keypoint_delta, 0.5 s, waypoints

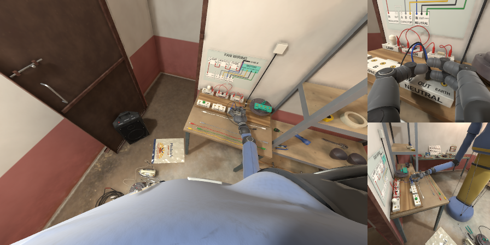R 476 880 714, 0 10 99, 100 -2 0, 0, tips 0 -13 157, 15 5 159, -15 13 160. Base. Camera 1734, 0 84 54, 100 0 0

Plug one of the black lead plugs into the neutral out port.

R500501501479499500520498500t500490502i500517501m500508500 B500500500
